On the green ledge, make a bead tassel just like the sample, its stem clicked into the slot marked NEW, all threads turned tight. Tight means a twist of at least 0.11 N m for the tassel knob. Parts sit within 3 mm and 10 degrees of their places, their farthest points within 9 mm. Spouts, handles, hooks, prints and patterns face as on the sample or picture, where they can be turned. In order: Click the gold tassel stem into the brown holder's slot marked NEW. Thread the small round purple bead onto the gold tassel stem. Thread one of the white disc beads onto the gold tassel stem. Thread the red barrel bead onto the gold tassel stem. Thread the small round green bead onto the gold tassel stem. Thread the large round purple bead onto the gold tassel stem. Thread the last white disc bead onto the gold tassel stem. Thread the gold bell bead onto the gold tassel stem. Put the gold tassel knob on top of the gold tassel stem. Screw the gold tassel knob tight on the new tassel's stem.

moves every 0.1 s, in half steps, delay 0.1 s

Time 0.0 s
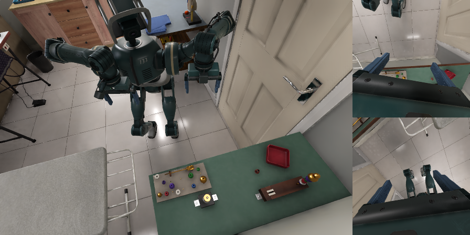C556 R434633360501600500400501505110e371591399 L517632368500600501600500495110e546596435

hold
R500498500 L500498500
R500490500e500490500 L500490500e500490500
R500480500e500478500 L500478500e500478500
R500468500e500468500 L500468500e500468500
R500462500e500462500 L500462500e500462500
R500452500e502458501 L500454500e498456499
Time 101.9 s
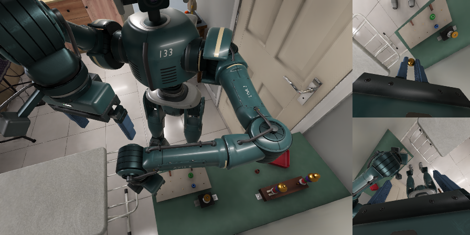C556 R457576292501600500404501529110e405534346 L470641277500600499584499445017e544587288

L612492501500420500500e604494533
L614498502500416500500e606494543
L614500502500414500500e598496550
Re502502501 L614502502503414499500
L614500500502416501500
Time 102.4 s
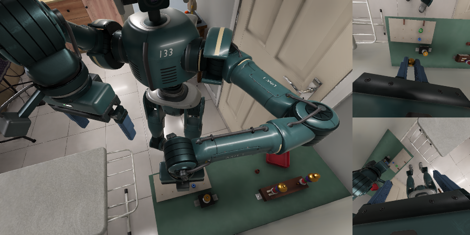C556 R457576292501600500404501529110e405534346 L495637278500600499600500506017e571585298

L616500501500416500500
L615502503500416500500
L614500502500416500500
L614500502501416498500
L616500501501416498500
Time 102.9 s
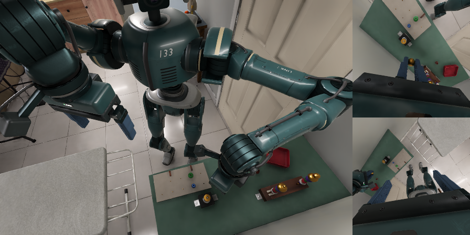C556 R457576292501600500404501529110e405534346 L528637278499600500561501579017e593586317

L616500501500416500500
L615500503500416500500
L614498502500416500500
L614500502500416500500
L615500503500416500500
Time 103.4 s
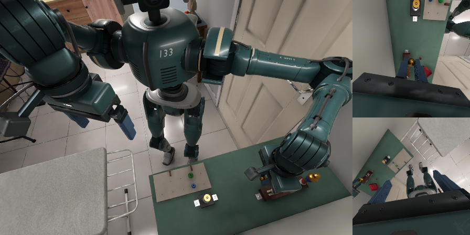C556 R457576292501600500404501529110e405534346 L559637279500600500488500599017e604588338

L603512501500424500500
L580532501500440500500
L550556499501462498500
L523572498499484497500
L504568500e500506500
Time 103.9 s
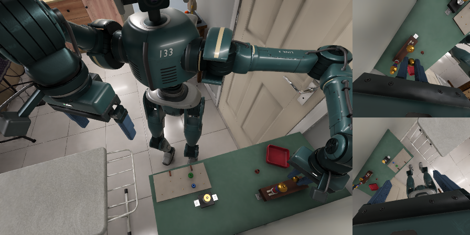C556 R457576292501600500404501529110e405534346 L583643279500600500433500574017e608588350

L497548501
L498526499
hold
hold
hold
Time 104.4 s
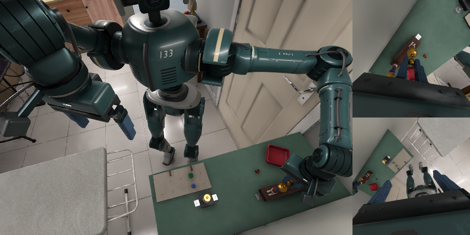C556 R457576292501600500404501529110e405534346 L583654279501600500432501573017e608589349

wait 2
L492506494501500503500
L486510488503500504500
L489514490
L496514495
L500514500
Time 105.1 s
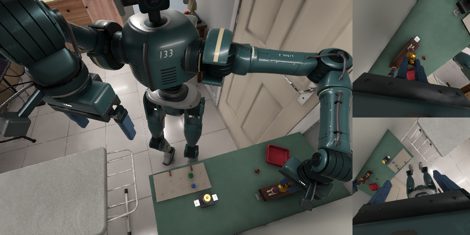C556 R457576292500600500404501529110e405534346 L581656278499600501432498573017e607589347

L500516500
hold
hold
hold
L502514501502516501500
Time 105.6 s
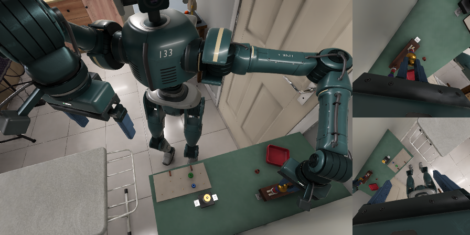C556 R457576293501600499404501529110e405534346 L581657277500600501432499573017e607589346

L502512501502534501500
L502512501500550500500
L501502498498558499500
L501502498500554500500
L501502498500542500500
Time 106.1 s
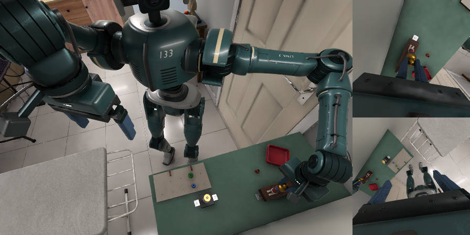C556 R457576292501600500404501529110e405534346 L582659278500600501459499591017e607589346

L501502498498524499500
hold
hold
L500502500501532498500
L500502500501566498500
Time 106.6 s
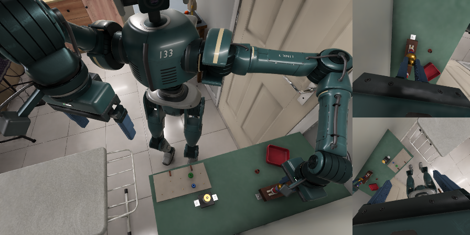C556 R457576292501600500404501529110e405534346 L582659278500600501478498598017e607589346

L500502500499594497500
L501502498499612497500
L501502498501622498500
L501502498501622498500
L501502498501624498500
